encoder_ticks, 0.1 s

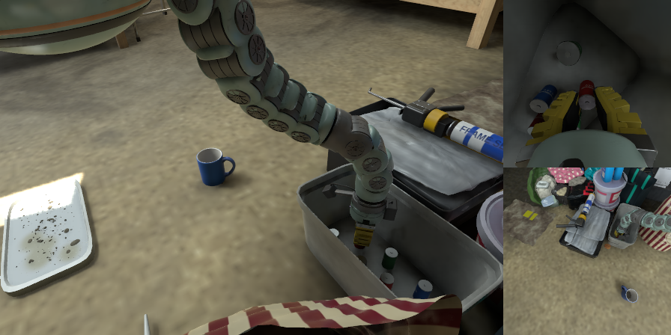R joints 15 4 -15 12 -32 -22 9, 520 78 58, 0 0 -100, 4 100 0, 17. Torso joints 60. Camera 445 -448 658, -25 74 -62, 96 26 -8
2219,2095,1882,2183,1688,1800,2147,17,60

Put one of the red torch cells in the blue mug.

2193,2070,1856,2238,1653,1759,2080,6,60
